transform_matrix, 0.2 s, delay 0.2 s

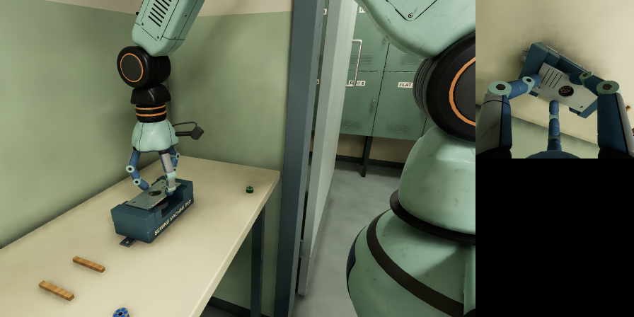R 463 125 76, 1 -1 -100, -28 96 -1, 54, tips 0 -34 146, 32 16 146, -32 17 146. Base. Camera -12 432 356, 59 -72 -38, -78 -63 -1
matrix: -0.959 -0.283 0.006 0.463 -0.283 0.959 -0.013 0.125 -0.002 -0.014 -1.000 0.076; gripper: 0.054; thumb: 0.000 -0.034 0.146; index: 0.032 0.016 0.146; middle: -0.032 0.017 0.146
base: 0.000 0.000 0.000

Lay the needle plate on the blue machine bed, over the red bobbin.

matrix: -0.959 -0.282 0.005 0.463 -0.282 0.959 -0.012 0.126 -0.002 -0.013 -1.000 0.074; gripper: 0.068; thumb: 0.000 -0.044 0.146; index: 0.038 0.022 0.146; middle: -0.038 0.022 0.146
